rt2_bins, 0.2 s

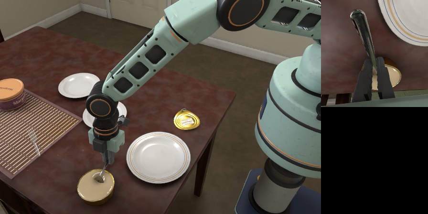R 492 509 781, -2 14 -99, -99 -14 0, 8. Camera 118 844 1445, 38 -64 -67, -86 -51 0

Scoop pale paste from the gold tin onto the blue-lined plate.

0 127 131 122 145 131 128 255
